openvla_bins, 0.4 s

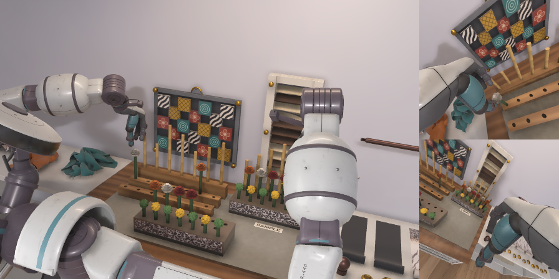R 248 91 1111, -5 93 38, 36 -34 87, 119, tips 21 -14 152, 30 130 154, 6 130 155. L -288 -3 1668, -5 93 38, -28 35 -89, 44, tips 21 -25 153, 33 -90 155, 9 -90 154. Base. Camera 860, 5 -93 -38

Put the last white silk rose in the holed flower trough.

128 128 128 128 128 128 255 128 128 128 128 128 128 128 128 128 125 178 148 128 128 128 95 128 128 128 128 128 128 128 128 128 128 128 128
